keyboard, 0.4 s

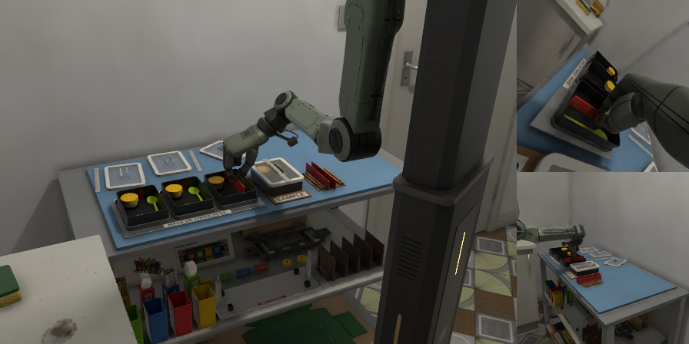R -64 706 1375, -20 97 11, -93 -16 -32, 0, tips 20 48 148, 22 65 150, 8 54 76, -13 51 67. Base. Camera 1599, 0 45 89, 100 -1 0

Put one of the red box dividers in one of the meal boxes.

> f13
